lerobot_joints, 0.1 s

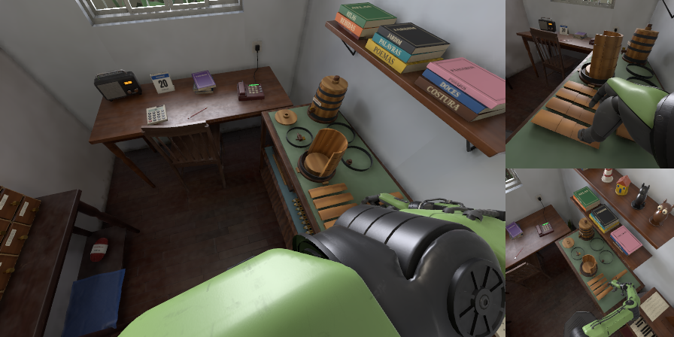R joints -56 65 55 52 86, 138 -560 900, 5 44 -90, 99 -13 0, 33, tips 15 13 124, 15 80 125, 6 44 74, -10 40 66. Torso joints 855. Base. Camera 114 -29 1596, 50 -22 -84, -41 -91 0
{"j1.pos": -55.9, "j2.pos": 64.8, "j3.pos": 55.3, "j4.pos": 52.2, "j5.pos": 86.0, "grip.pos": 35, "thumb_x.pos": 15.4, "thumb_y.pos": 13.4, "thumb_z.pos": 124.3, "index_x.pos": 15.5, "index_y.pos": 80.1, "index_z.pos": 125.3, "middle_x.pos": 6.5, "middle_y.pos": 43.7, "middle_z.pos": 73.7, "ring_x.pos": -9.9, "ring_y.pos": 40.0, "ring_z.pos": 65.7, "t1.pos": 854.5, "forward.pos": 0.0, "left.pos": 0.0, "turn_left.pos": 0.0}

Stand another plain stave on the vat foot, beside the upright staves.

{"j1.pos": -56.0, "j2.pos": 64.8, "j3.pos": 55.3, "j4.pos": 52.3, "j5.pos": 85.9, "grip.pos": 35, "thumb_x.pos": 15.5, "thumb_y.pos": 13.3, "thumb_z.pos": 124.3, "index_x.pos": 15.5, "index_y.pos": 80.6, "index_z.pos": 125.3, "middle_x.pos": 6.5, "middle_y.pos": 43.5, "middle_z.pos": 73.3, "ring_x.pos": -9.9, "ring_y.pos": 40.0, "ring_z.pos": 65.8, "t1.pos": 845.4, "forward.pos": 0.0, "left.pos": 0.0, "turn_left.pos": 0.0}
